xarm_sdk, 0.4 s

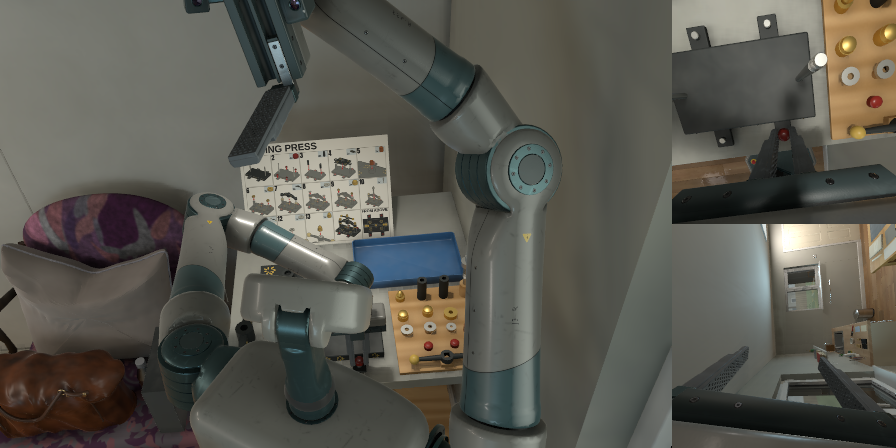R -2 -6 1904, -93 -35 9, 0 -25 -97, 128. L 459 176 894, 0 0 -100, 54 -84 0, 20. Base. Camera -316 -307 2119, 63 41 -66, 49 -87 -7
right.set_servo_cartesian([-1.8, -6.3, 1903.6, -85.0, 13.4, 112.0])
right.set_gripper_position(850)
left.set_servo_cartesian([458.8, 176.2, 894.5, -180.0, 0.1, 32.5])
left.set_gripper_position(132)
base.move(0.0, 0.0, 0.0)

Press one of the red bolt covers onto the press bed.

right.set_servo_cartesian([-2.0, -6.2, 1903.6, -85.0, 13.4, 112.0])
left.set_servo_cartesian([458.4, 178.0, 887.2, -180.0, 0.1, 32.5])
left.set_gripper_position(0)
base.move(-0.1, 0.1, 0.0)
